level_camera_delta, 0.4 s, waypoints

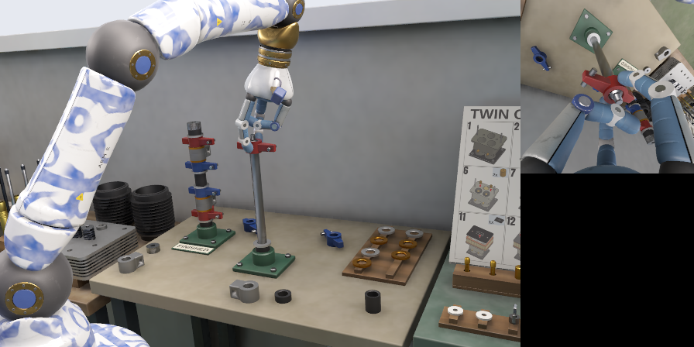R -21 230 988, -25 96 9, -90 -26 35, 35, tips 0 29 103, 22 11 149, -21 10 149. Base. Camera 1268, -2 28 96, 100 9 0

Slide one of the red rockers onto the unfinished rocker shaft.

R502506500511500530486t500500500i492499498m508499498 B500500500
